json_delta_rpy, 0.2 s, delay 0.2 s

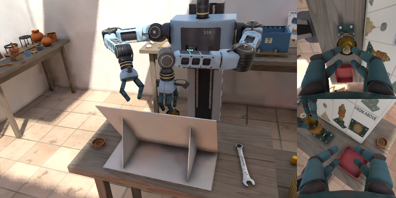R 449 -247 958, 47 33 -82, 58 -82 0, 36, tips 19 -26 131, 19 26 131, -19 26 131, -19 -26 131. L 477 -72 944, 0 0 -100, 100 -7 0, 24, tips 18 20 131, 19 -20 131, -19 -19 131, -19 19 130. Base. Camera 1336 197 1503, -80 -34 -50, -34 94 -9

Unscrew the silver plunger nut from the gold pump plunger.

{"left": {"position": {"x": -4.7, "y": 6.7, "z": -0.3}, "rotation": {"roll": -0.1, "pitch": -0.1, "yaw": -25.2}, "ring": {"ring_x": 0.0, "ring_y": 0.9, "ring_z": 0.3}}}
